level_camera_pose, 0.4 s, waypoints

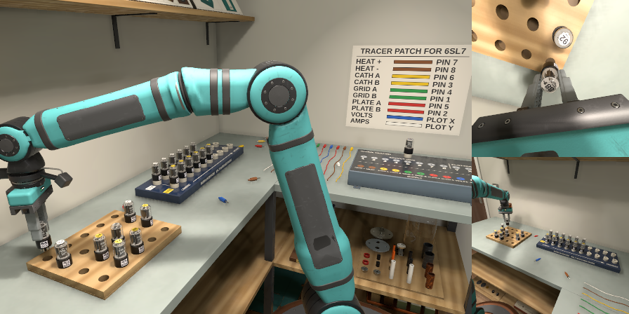R -463 417 699, 0 100 1, 13 1 -99, 28. Base. Camera 514, 0 33 95, 100 2 0
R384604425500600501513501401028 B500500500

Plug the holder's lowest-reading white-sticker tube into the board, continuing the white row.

R391586436500600501519501402018
